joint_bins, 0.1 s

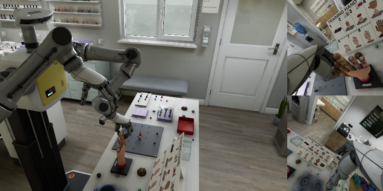R joints 70 75 -25 117 -100 102 -128, 515 -260 572, 0 0 -100, 100 0 0, 104, tips 9 -10 133, 25 112 135, 7 113 135, -11 113 131. L joints 87 27 -115 127 42 -90 148, 497 25 183, -1 5 -100, -95 -32 -1, 12, tips 16 -33 134, 26 -60 135, 6 -64 135, -11 -46 62. Torso joints 881. Base. Camera 811 -812 951, -20 85 -49, 97 24 1

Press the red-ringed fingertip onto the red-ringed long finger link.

128 128 128 128 128 128 128 255 128 128 128 128 128 128 128 128 128 128 128 128 127 128 128 127 127 128 128 0 128 128 128 128 128 128 128 128 128 128 128 128 128 128 128 128
